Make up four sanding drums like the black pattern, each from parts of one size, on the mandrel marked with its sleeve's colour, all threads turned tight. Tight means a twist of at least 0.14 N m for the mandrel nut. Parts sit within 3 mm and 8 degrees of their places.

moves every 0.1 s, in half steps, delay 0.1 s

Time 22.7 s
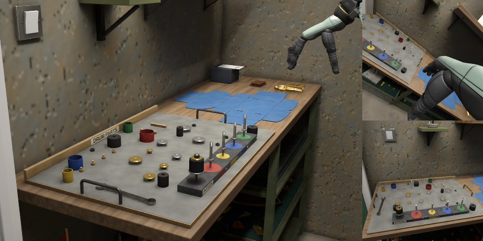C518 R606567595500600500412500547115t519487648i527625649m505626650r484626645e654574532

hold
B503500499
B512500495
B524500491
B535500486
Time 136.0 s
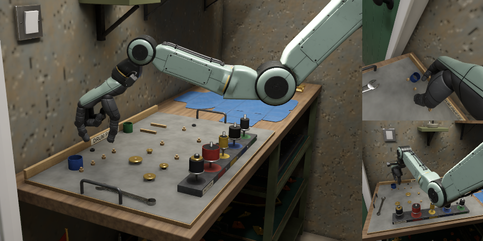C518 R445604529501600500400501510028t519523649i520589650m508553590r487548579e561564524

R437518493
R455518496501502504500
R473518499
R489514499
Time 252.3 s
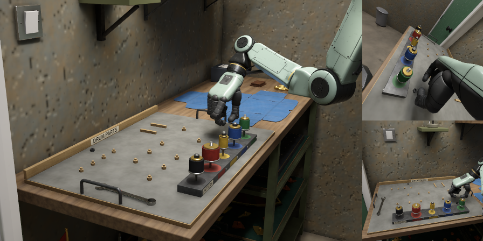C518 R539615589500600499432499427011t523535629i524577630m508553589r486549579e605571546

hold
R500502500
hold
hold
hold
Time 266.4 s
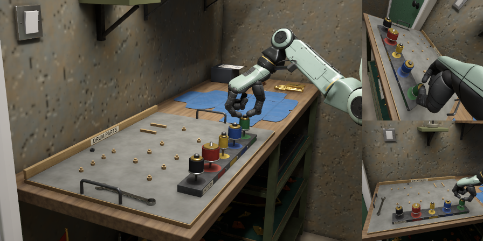C518 R552605578500600500401500485004t522539629i524572631m508552589r486548579e624577520

R509500526
R496500542
R486500536
R481502506
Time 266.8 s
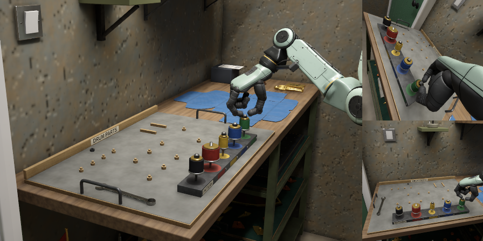C518 R552605583499600500401500485002t522541629i524573631m508552589r486548579e623577522

R489500475
R504498458
R516498466
R519502492t502503499
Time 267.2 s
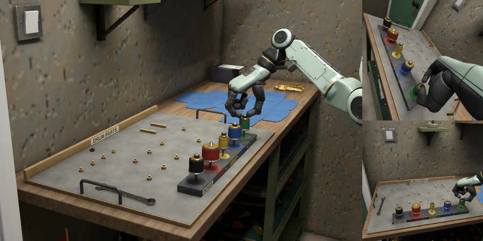C518 R552605578500600500401500485004t521539629i524572631m508552589r486548579e624577520

R511502525t501501499
R496500542
R485498539i500499500
R481502511
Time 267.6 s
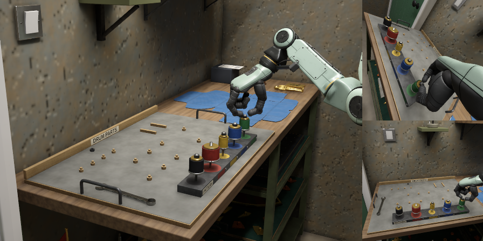C518 R552605582499600500401500485002t523541628i524573631m508552589r486548579e623577521

R489500478
R502498456
R508498469
R509502495
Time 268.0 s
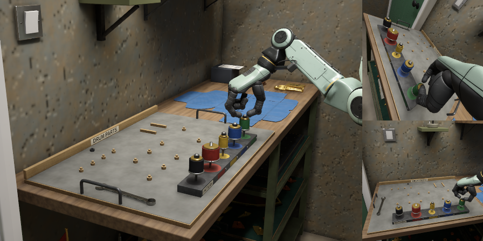C518 R551605578500600500401500485004t522539629i524572631m508552589r486548579e624577520

R503502513t500501500
R500500516
R499500508
R500500503
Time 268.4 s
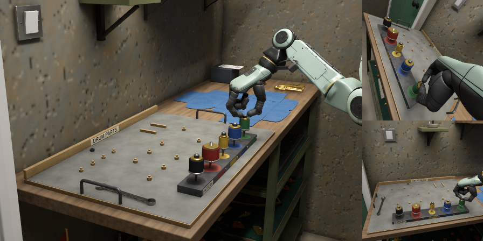C518 R552605580499600500401499485002t522541629i524572631m508552589r486548579e624577520

hold
hold
hold
hold
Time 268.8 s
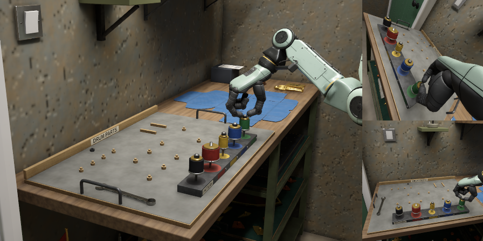C518 R552605580500600500401500485002t522541629i524572631m508552589r486548579e623577521

hold
R499498498500484500500
R497498500500470500500
R497500503500464500500
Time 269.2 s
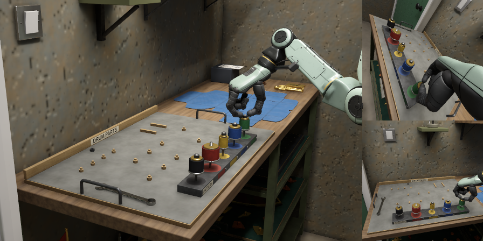C518 R552605580499600500403500477002t522541629i524572631m508552589r486548579e623577522

R498502501499464498500
R500498500499464498500
R499498498500464500500t500501500i500498500
R499500498500464500500t500504500i501495500
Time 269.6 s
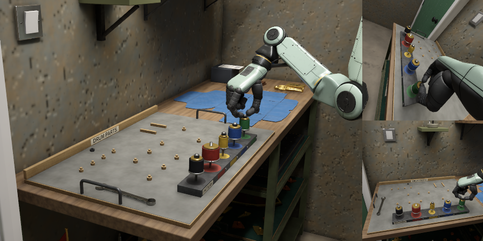C518 R552605580500600500413500451002t522541629i524572631m508552589r486548579e618576530

R500500500500468500500
R500500500500480500500t500504500i501495500
Rt500501499i500497498
Rt500503498i500495497m500500497r500500498
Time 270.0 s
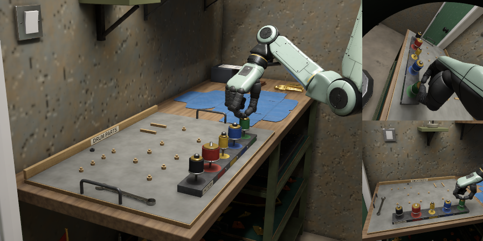C518 R551605580499600500425500434000t523543629i525569632m508552589r486548579e615575535

R500502500t501505497i501493496m500500496r500500497
Rt501506497r500500496
Rt501507497m500500496r500500496
Rt501508497i501492496m500500496
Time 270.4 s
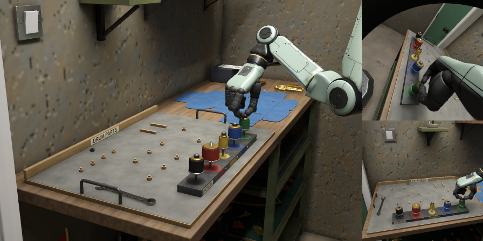C518 R551605580500600500424500435000t522543629i525569631m508552586r486549576e614575535

Rr500501497
Rt501509496i502491495m500500497
hold
R500500500500504500500t501510495i502490494m500501497r500501498
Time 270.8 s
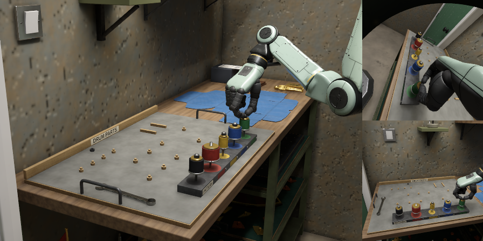C518 R551605580500600500424500435000t522543629i525569631m508553581r486549572e614575535

R500500500499508498500
R500500500500510500500t501511495i501489494m500501498r500501498
R500500500500514500500
R501500502500516500500t502512494i502488493m500500498r500501498
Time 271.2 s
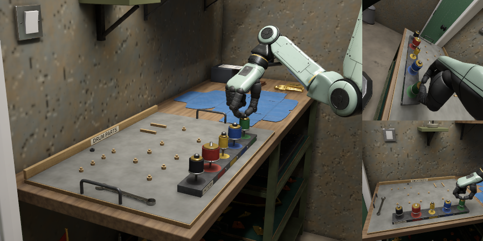C518 R551605580500600500420500440000t522543629i524569631m508554578r486551570e615575534

R501502502500518500500
R500502503500520500500m500500498r500501498
R501500502500522500500i503487493
R501500502501526502500
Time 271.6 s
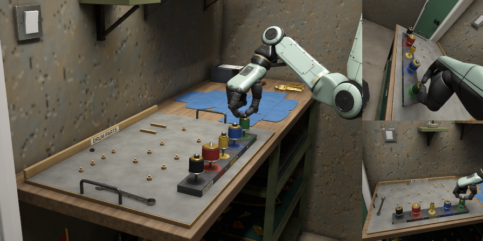C518 R552605580500600500412500452000t522543629i524569631m508554576r486552568e617576531

R500500503501526502500
R501502502500526500500t502511495i501489494
R501502502500526500500t502512494i500488493
R501502502500526500500t503513493i501487492
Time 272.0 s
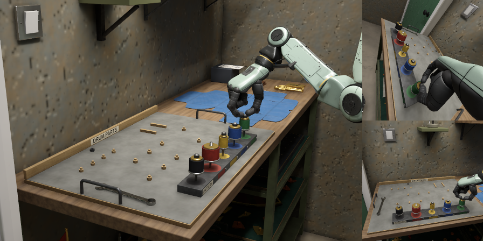C518 R552605580500600500404500470000t521543629i526569632m508554576r486552568e620576526

R501502502500526500500
R501502502500524500500i503487493
R500502500500520500500
R502502499
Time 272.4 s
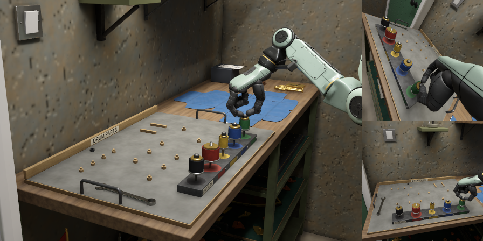C518 R552605581500600500401500489000t521542629i526569632m508554576r486552568e623577521

hold
hold
R500500500
hold
hold
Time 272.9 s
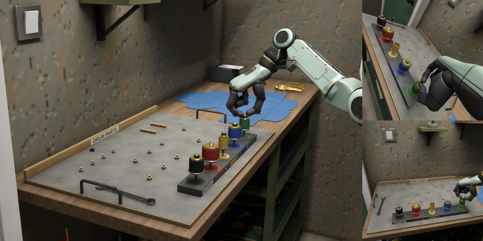C518 R552605581500600500400500491000t521542629i526569632m508554576r486552568e624577520

hold
Rt503508496i500492496
Rt501501499i500499499
Rt500499500i500501500
hold
Rt500498500i500502500
hold
Rt500496500i500504500m500500501r500499501
Rt501498500i499503500m500499506r500498506
Rt501499500i498502500m500498509
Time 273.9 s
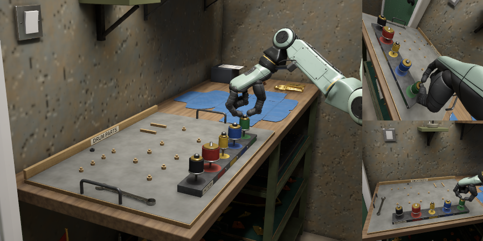C518 R552605581500600500400500491005t521539629i526573631m508554577r486551568e624577520

Ri498500499m500498509r500499507
Rm500500507r500499506
Rr500499505
hold
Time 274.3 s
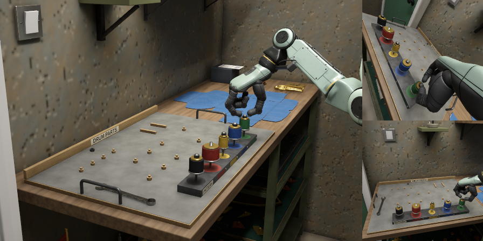C518 R552605581500600500400500491004t522539629i524573631m508552587r486549577e624577520

Rm500500502r500500502
hold
R500500500500496500500
R500502497500484500500
R499502496500474500500
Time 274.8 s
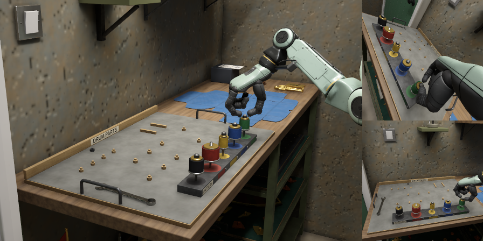C518 R552605581500600500401500490005t522539629i524573631m508552590r486549580e624577520

R497502497500468500500
R500500500500468500500
R500500500500470500500
R498500501500470500500t500503499i500497500
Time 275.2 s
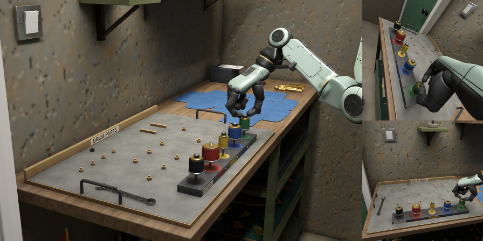C518 R552605580500600500405500468005t522539629i524573631m508552590r486549580e621576525

R499500498499468498500t500505499i500495500
R499498498499474498500
R500498500500486500500t501504500i501495500
R500500500t501498500i501495500
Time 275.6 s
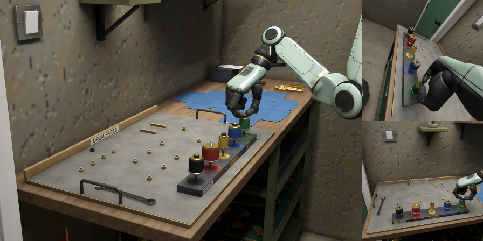C518 R552605580500600500415500447000t522542629i524569631m508552590r486549580e617576531

Rt500500499i500498499
Rt501505497i501494496m500500497r500500497
Rt501510495i502491494m500499496
Rt501511495i502489494r500500496
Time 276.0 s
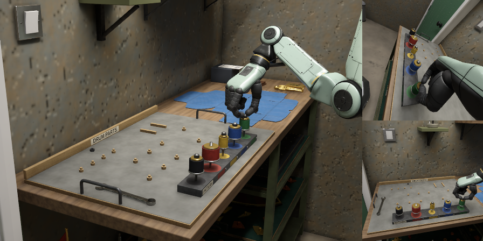C518 R551605580500600500416500446000t522541628i524568631m508552589r486549579e617576532

Rt501512495i502488494m500500496r500500497
Rm500500496r500500497
Rm500500496r500500497
R500502500500502500500i503488493m500500496r500501497
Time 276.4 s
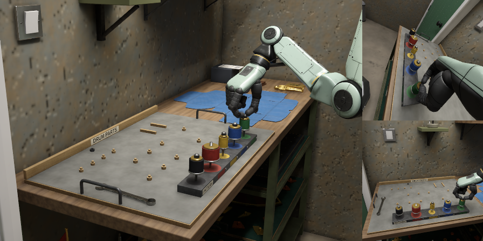C518 R551605580500600500416500446000t522542629i524568631m508552584r486549575e617576532

R500502500500506500500m500500496r500501497
R500502500500508500500
R502502499498510501500m500501497r500501497
R502502499498514501500
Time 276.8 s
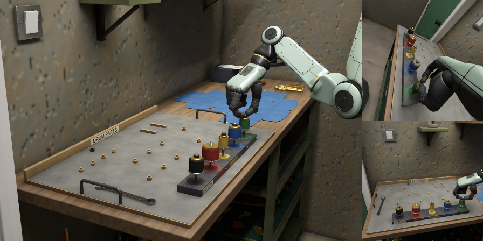C518 R551605580500600500414500449000t523542629i527568631m508551579r486550571e617576531

R502502499500518500500
R502502499500520500500i500488493m500502499r500501498
R502502499500522500500
R501502502500524500500
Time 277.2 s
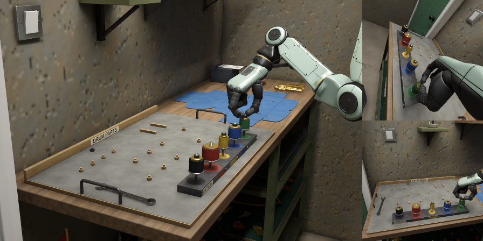C518 R551605580499600500408499460000t521542629i526568631m508553577r486551568e619576528

R501502502500526500500
R500502503500526500500t504512494
R500502503500526500500
R503502503500528500500
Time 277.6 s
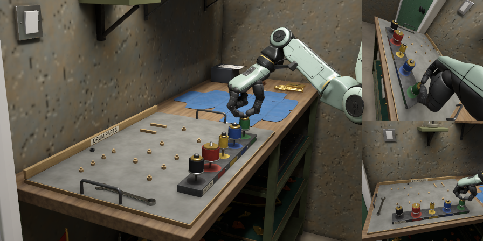C518 R552605580500600499403500477000t520542629i525568632m508554576r486552567e622577523

R503502503500528500500
R501502502502528499500
R503502503503524500500
R503502503501518502500
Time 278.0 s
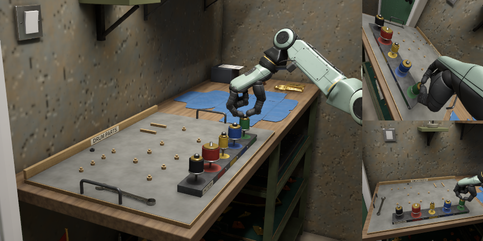C518 R552605580500600500400500497000t519542629i525569632m508554576r486552567e625577518

R501502504500512500500
hold
hold
R501500502500500500500t507513493
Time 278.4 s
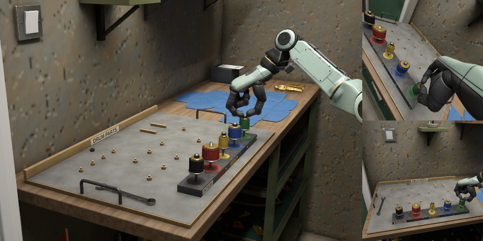C518 R552605580500600500400500505001t519542629i525569632m508554576r486552567e626577516

hold
hold
hold
R500500500500500500500
hold
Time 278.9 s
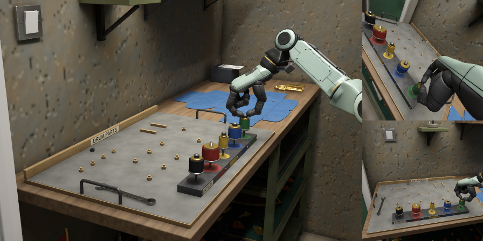C518 R552605580500600500400500505001t521542629i525569632m508554576r486552567e626577516

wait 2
Rt504511495i501490495
Rt502504498i501496498
Rt500499500i501500500
Ri500501500
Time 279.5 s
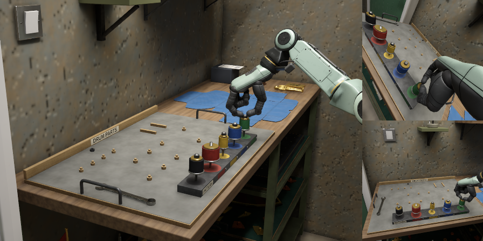C518 R552605580500600500400500504001t521541629i525569632m508554576r486552567e626577516

Rt500499500
Rt500498500i499502500
Rt500497500i499505499m500499505r500498505
Rt501498500i499504499m500498509r500497508
Rt501500500m500498509r500498509
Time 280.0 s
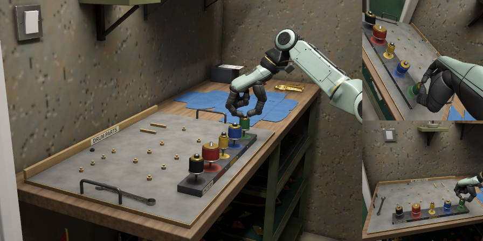C518 R552605580500600500400500505004t521539629i524571631m508554577r486551568e626577516

Rm500500507r500499507
Rm500499504
Ri500499500m500500503r500500502
Rr500500501
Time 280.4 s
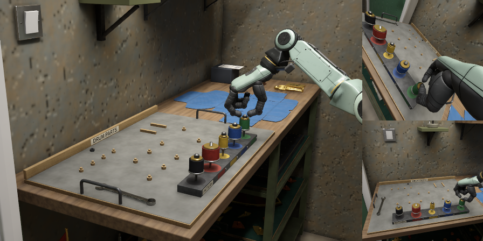C518 R552605580500600500400500505004t522539629i524574631m508552587r486548578e626577516

hold
Rm500501501
R500498500t501499500i500501500
R496486501t501496500i500504500
R487472500503498500500t500496500
R459470492506492500500
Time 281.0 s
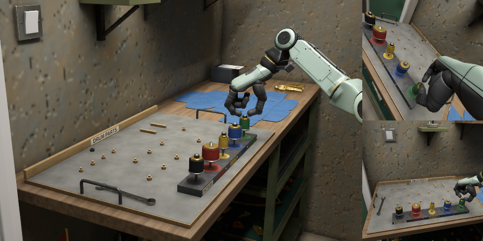C518 R551604580500600500400500505006t522538629i524575631m508553590r486548579e626577516

R430478483511484501500
R410492477514478501500
R401506473514476501500
R400514475515474503500
